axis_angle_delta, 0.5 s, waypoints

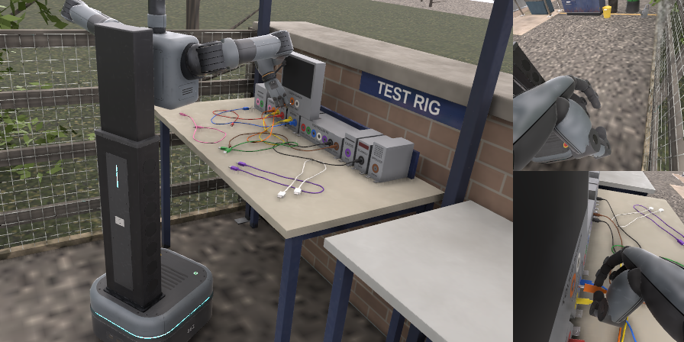R 617 -243 953, 42 -17 -89, -68 -71 -18, 0, tips 17 34 108, 25 55 109, 6 45 63, -14 43 56. L 281 439 991, 5 47 -88, 97 18 15, 18, tips 17 -22 108, 26 -71 109, 6 -44 74, -13 -41 66. Base. Camera -1252 -1207 1568, 79 46 -41, 53 -85 7

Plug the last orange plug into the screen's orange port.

right position: 0.4 -0.7 -1.0; rotation: -0.48 -0.53 -0.70 0.5; thumb: 0.2 0.5 -0.2; index: -0.1 -0.6 -0.4; middle: 0.0 0.0 0.1; ring: 0.0 -0.1 0.0
left position: 0.0 0.0 0.0; gripper: 1.8; thumb: 0.0 0.0 0.0; index: 0.0 0.0 0.0; middle: 0.0 0.0 0.0; ring: 0.0 0.0 -0.1
base: 0.0 0.0 0.0
